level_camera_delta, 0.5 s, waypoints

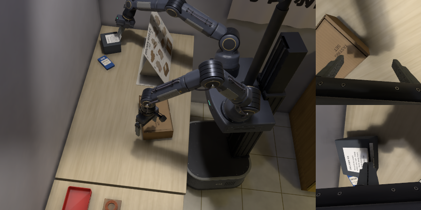R -160 1377 1530, -37 92 -11, 88 39 26, 0. L 20 1345 828, -3 100 -4, -67 -5 -74, 110. Base. Camera 1485, 5 81 58, 100 -6 0

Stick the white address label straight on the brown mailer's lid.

R494477498499500500500 L500500499500500500500 B500500500
